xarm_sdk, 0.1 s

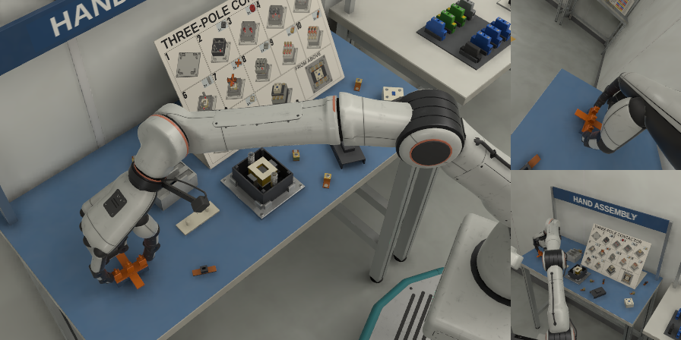R 720 395 49, 0 0 -100, 48 88 0, 38, tips 22 25 177, 22 107 178, 9 61 97, -14 57 86, -30 57 78. Base. Camera 230 835 1115, 28 -55 -79, -89 -45 0
arm.set_servo_cartesian([719.6, 394.9, 49.1, 180.0, -0.1, 151.6])
arm.set_gripper_position(235)
arm.move_thumb(21.7, 25.2, 176.8)
arm.move_index(21.6, 107.5, 178.1)
arm.move_middle(9.2, 60.9, 96.6)
arm.move_ring(-13.8, 56.7, 86.0)
arm.move_little(-29.8, 56.7, 77.6)
base.move(0.0, 0.0, 0.0)

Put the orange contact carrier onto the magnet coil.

arm.set_servo_cartesian([720.0, 395.0, 61.3, 180.0, -0.1, 151.7])
arm.set_gripper_position(145)
arm.move_thumb(21.8, 36.2, 175.7)
arm.move_index(22.5, 97.3, 176.8)
arm.move_middle(9.2, 61.1, 93.7)
arm.move_ring(-14.0, 57.8, 83.2)
arm.move_little(-29.7, 57.6, 75.5)
base.move(0.0, -0.1, 0.0)
